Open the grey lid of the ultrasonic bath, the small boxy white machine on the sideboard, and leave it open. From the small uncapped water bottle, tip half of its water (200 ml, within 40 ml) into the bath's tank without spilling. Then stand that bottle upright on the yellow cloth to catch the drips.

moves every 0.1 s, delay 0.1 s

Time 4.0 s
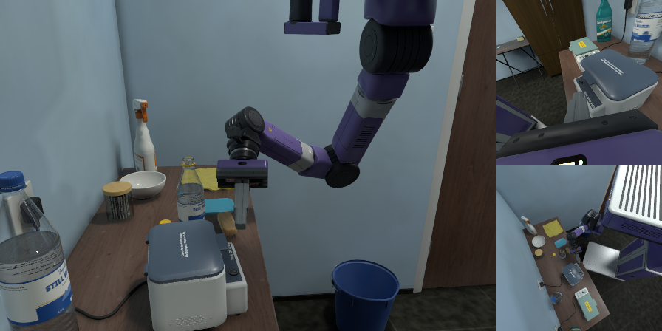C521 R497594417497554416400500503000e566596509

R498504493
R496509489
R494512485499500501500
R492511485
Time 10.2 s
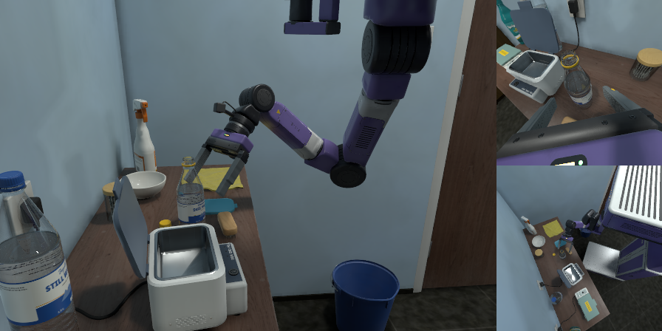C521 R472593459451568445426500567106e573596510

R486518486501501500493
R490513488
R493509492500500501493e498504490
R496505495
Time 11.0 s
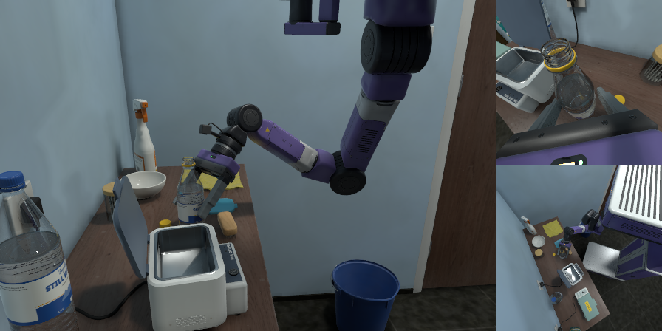C521 R465603452451568446426500567080e571599504

hold
R501499500500500500493
hold
R501499500500500500493
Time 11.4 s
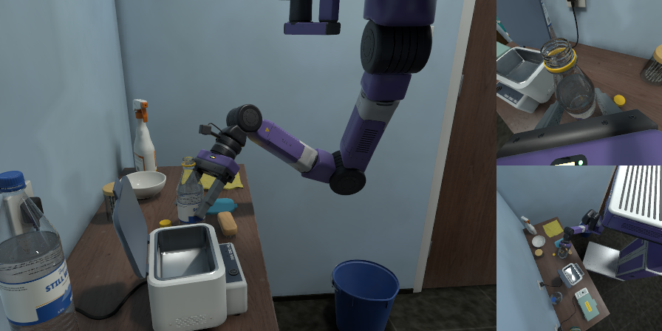C521 R465603452451568446426500567066e571599504

hold
R500499500500500500493
hold
hold
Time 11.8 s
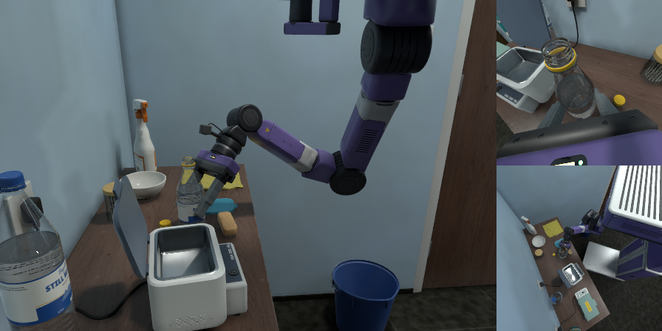C521 R465603452451568446426500567060e571599504

hold
R500495500500501500493
R499490499500501500504
R497481498500502501500
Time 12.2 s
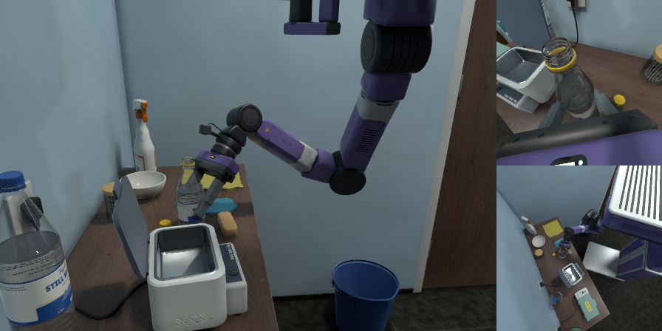C521 R465603452451568446426500567059e570599504

R495473496499504501500
R491464492499507501500
R488459487499509500500
R488458480498511499500
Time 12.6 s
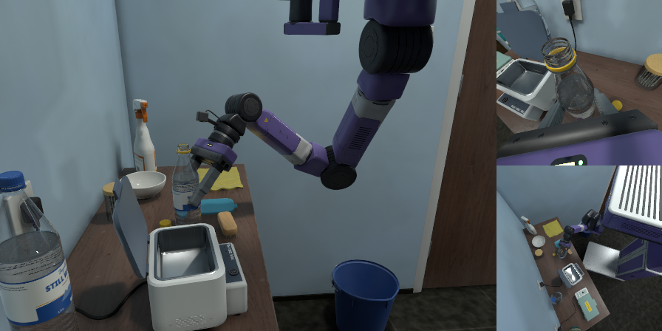C521 R462592450447568449430500572060e563595509

R489459475497512498500
R493462469495511496500
R496466465492511495500
R500472461491511493500
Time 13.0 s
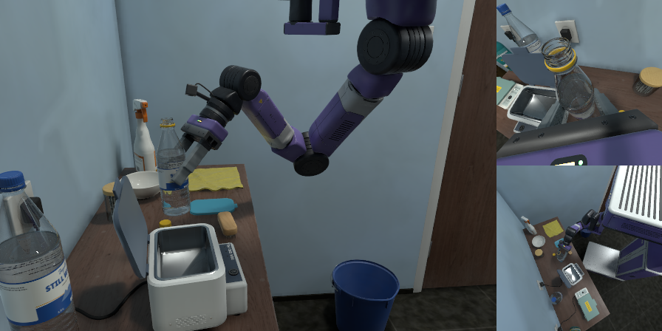C521 R458576439443569455443506582060e542586512

R504476459490511491500
R507481457490511490500
R510486457490510490500
R512491456490510490500e476490475
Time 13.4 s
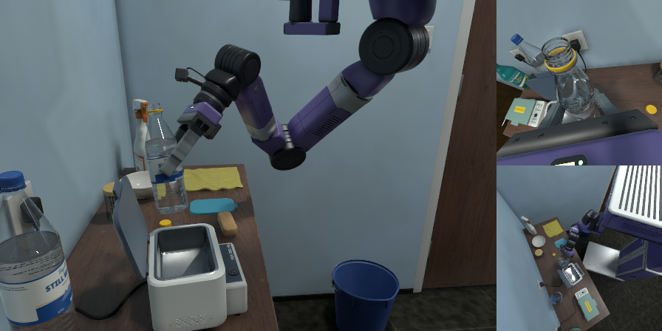C521 R459566421445570455460525588060e525579503

R515494456490509489500e477487480
R518498457491509488500e477484485
R520502459491508488500e484491480
R522506460490508488500e494502474
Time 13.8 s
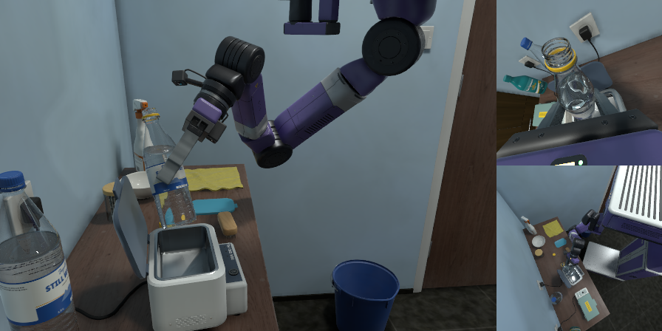C521 R464564402450573452478543588060e514574493

R524509461490507487500e501510471
R526512463490505487500
R528516465489504488500
R530520468488503489500
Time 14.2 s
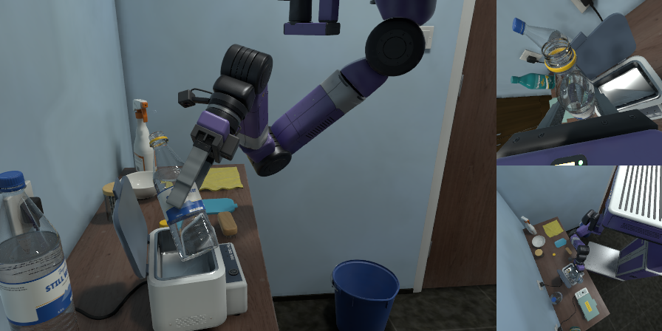C521 R474569384460574447497557582060e514577481

R532523472488501490500
R530522478488500491500
R526520484490500492500
R519515490493500495500
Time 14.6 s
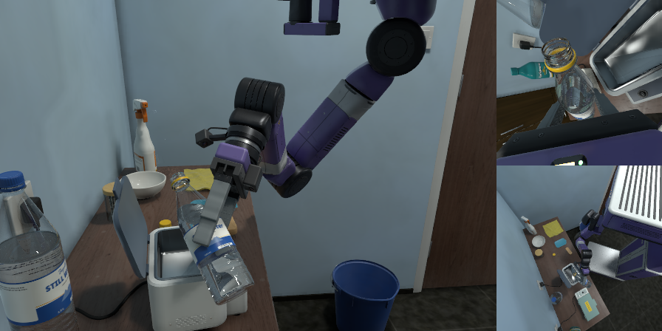C521 R487579372469569435509570570060e528589476

R513509495495500497500
R506503499
hold
hold
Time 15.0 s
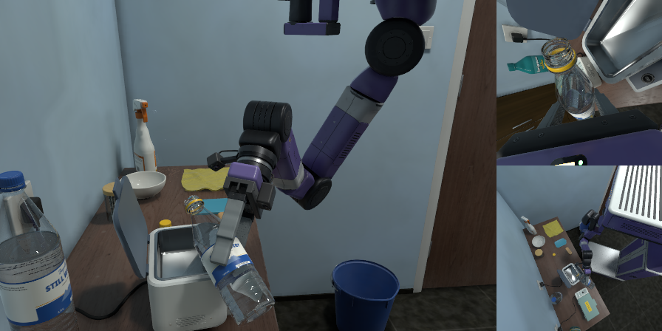C521 R492585369473566430514575565060e538596475

hold
R502498500498499498500
R502498499496499497500
R503499498494500496500
